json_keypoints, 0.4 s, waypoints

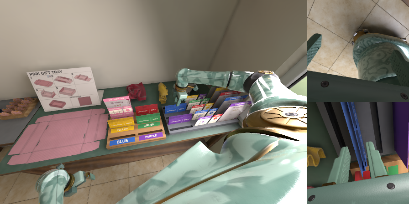R 418 -420 919, 0 0 -100, -93 37 0, 27. L 346 264 736, 0 0 -100, 0 -100 0, 110. Base. Head -32 48. Camera 113 -42 1434, 57 -35 -74, -53 -85 0
{"right": {"points": [418.1, -420.6, 1039.4, 440.0, -428.7, 919.5, 396.8, -411.3, 919.4]}, "left": {"points": [345.9, 263.7, 855.8, 345.8, 198.7, 735.7, 345.8, 328.7, 735.8]}, "base": [0.0, 0.0, 0.000], "head": [-0.559, 0.837]}

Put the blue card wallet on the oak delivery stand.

{"right": {"points": [419.4, -423.8, 980.3, 441.2, -432.4, 860.3, 398.0, -415.0, 860.2]}, "left": {"points": [345.9, 263.8, 855.7, 345.9, 198.8, 735.7, 345.9, 328.8, 735.7]}, "base": [-0.1, -0.1, 0.000]}
